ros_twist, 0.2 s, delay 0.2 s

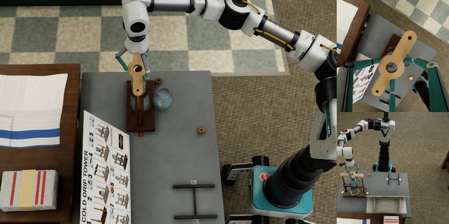R 719 -213 317, 0 0 -100, -99 -13 0, 69, tips 0 -45 199, 34 18 199, -35 18 198. Camera 561 590 1614, 2 -44 -90, -99 -10 3

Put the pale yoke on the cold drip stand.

twist: {linear: {x: 0.000, y: 0.002, z: -0.025}, angular: {x: 0.00, y: 0.00, z: 0.00}}
gripper: {position: 0.054}
thumb: {thumb_x: 0.000, thumb_y: 0.000, thumb_z: 0.000}
index: {index_x: 0.000, index_y: 0.000, index_z: 0.000}
middle: {middle_x: 0.000, middle_y: 0.000, middle_z: 0.000}
